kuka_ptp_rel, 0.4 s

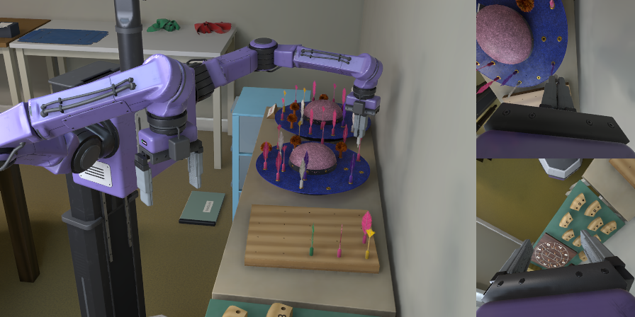R joints 163 65 46 108 73 134 -171, 402 -331 439, 0 0 -100, 39 92 0, 94. L joints 117 79 62 81 -49 -109 -54, 485 546 227, 0 0 -100, 100 0 0, 6. Torso joints 755. Base. Camera 959 -1064 965, -44 78 -45, 87 49 0

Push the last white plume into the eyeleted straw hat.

R: PTP_REL {A1 -0.06, A2 -0.03, A3 0.00, A4 -0.05, A5 0.02, A6 -0.04, A7 0.00}
L: PTP_REL {A1 -7.95, A2 -2.45, A3 -1.74, A4 -11.13, A5 -1.70, A6 10.92, A7 -29.27}
L: GRIP(0.0)
